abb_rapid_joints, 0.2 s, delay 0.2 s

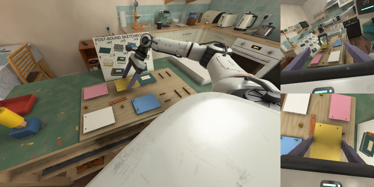R joints 77 69 -76 89 -71 72 -51, 523 -323 80, 21 47 -86, 92 -39 1, 105. L joints 31 45 -4 91 132 -90 103, 439 196 251, -4 -100 -7, -96 6 -27, 128. Torso joints 350. Base. Head -45 46. Camera 127 -57 460, 49 -49 -72, -70 -71 0
T_ROB_R: MoveAbsJ [77.5,68.8,-75.6,88.5,-71.4,71.7,-51.4], vmax, fine, tool0;
T_ROB_R: g_MoveTo 104.9;
T_ROB_L: MoveAbsJ [31.2,44.6,-3.9,91.2,132.4,-90.5,103.5], vmax, fine, tool0;
T_ROB_L: g_MoveTo 128.0;
Set_torso [349.7];
Set_base [0.0,0.0,0.0];
Set_head [-44.6,46.1];

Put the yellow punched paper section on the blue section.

T_ROB_R: MoveAbsJ [72.4,87.4,-74.6,109.8,-68.2,66.9,-50.3], vmax, fine, tool0;
T_ROB_R: g_MoveTo 94.9;
Set_head [-44.5,46.1];
